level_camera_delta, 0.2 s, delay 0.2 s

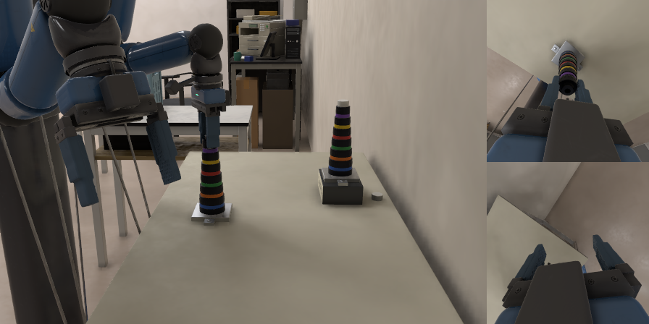R -130 189 533, 28 91 -32, -75 0 -66, 94. L -82 294 1116, 0 100 0, 42 0 -91, 33. Base. Camera 480, 0 30 95, 100 1 0

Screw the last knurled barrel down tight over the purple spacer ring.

R500500500 L501499500500602500490 B500500500
